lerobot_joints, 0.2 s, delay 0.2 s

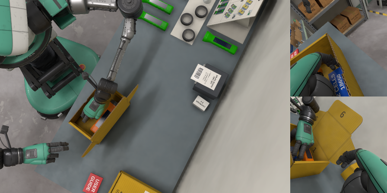R joints 78 74 -55 118 110 -42 -24, 523 -146 152, 22 36 -91, 48 77 42, 73, tips 15 3 125, 23 91 126, 6 91 125, -10 41 66, -21 39 60. L joints 111 51 -104 113 110 -46 -24, 464 50 23, -8 -4 -100, -23 97 -2, 83, tips 15 2 124, 24 -96 126, 6 -96 125, -10 -40 62, -21 -39 56. Torso joints 147. Base. Camera 746 123 1339, -13 11 -99, 64 77 0
{"right_j1.pos": 78.2, "right_j2.pos": 74.3, "right_j3.pos": -55.1, "right_j4.pos": 118.2, "right_j5.pos": 109.8, "right_j6.pos": -42.4, "right_j7.pos": -24.2, "right_grip.pos": 76, "right_thumb_x.pos": 14.8, "right_thumb_y.pos": 3.2, "right_thumb_z.pos": 124.8, "right_index_x.pos": 23.5, "right_index_y.pos": 91.0, "right_index_z.pos": 125.8, "right_middle_x.pos": 6.2, "right_middle_y.pos": 91.1, "right_middle_z.pos": 125.5, "right_ring_x.pos": -9.5, "right_ring_y.pos": 40.5, "right_ring_z.pos": 65.7, "right_little_x.pos": -20.6, "right_little_y.pos": 39.2, "right_little_z.pos": 59.7, "left_j1.pos": 111.2, "left_j2.pos": 51.2, "left_j3.pos": -103.7, "left_j4.pos": 112.6, "left_j5.pos": 109.5, "left_j6.pos": -46.0, "left_j7.pos": -23.5, "left_grip.pos": 86, "left_thumb_x.pos": 15.2, "left_thumb_y.pos": 2.2, "left_thumb_z.pos": 124.4, "left_index_x.pos": 24.0, "left_index_y.pos": -95.5, "left_index_z.pos": 125.7, "left_middle_x.pos": 6.3, "left_middle_y.pos": -95.6, "left_middle_z.pos": 125.4, "left_ring_x.pos": -10.0, "left_ring_y.pos": -40.3, "left_ring_z.pos": 62.4, "left_little_x.pos": -21.4, "left_little_y.pos": -39.0, "left_little_z.pos": 56.3, "t1.pos": 146.8, "forward.pos": 0.0, "left.pos": 0.0, "turn_left.pos": 0.0}

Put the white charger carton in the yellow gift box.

{"right_j1.pos": 78.2, "right_j2.pos": 74.4, "right_j3.pos": -55.1, "right_j4.pos": 118.3, "right_j5.pos": 109.8, "right_j6.pos": -42.4, "right_j7.pos": -24.2, "right_grip.pos": 76, "right_thumb_x.pos": 14.9, "right_thumb_y.pos": 2.9, "right_thumb_z.pos": 124.8, "right_index_x.pos": 23.5, "right_index_y.pos": 90.8, "right_index_z.pos": 125.8, "right_middle_x.pos": 6.2, "right_middle_y.pos": 91.2, "right_middle_z.pos": 125.5, "right_ring_x.pos": -9.6, "right_ring_y.pos": 40.7, "right_ring_z.pos": 65.5, "right_little_x.pos": -20.4, "right_little_y.pos": 39.2, "right_little_z.pos": 59.9, "left_j1.pos": 114.6, "left_j2.pos": 52.6, "left_j3.pos": -100.0, "left_j4.pos": 113.6, "left_j5.pos": 112.4, "left_j6.pos": -51.0, "left_j7.pos": -21.5, "left_grip.pos": 86, "left_thumb_x.pos": 15.3, "left_thumb_y.pos": 2.1, "left_thumb_z.pos": 124.4, "left_index_x.pos": 23.9, "left_index_y.pos": -94.7, "left_index_z.pos": 125.7, "left_middle_x.pos": 6.3, "left_middle_y.pos": -95.8, "left_middle_z.pos": 125.4, "left_ring_x.pos": -10.0, "left_ring_y.pos": -40.4, "left_ring_z.pos": 65.7, "left_little_x.pos": -20.6, "left_little_y.pos": -39.0, "left_little_z.pos": 59.5, "t1.pos": 146.8, "forward.pos": -0.1, "left.pos": 0.0, "turn_left.pos": 0.0}
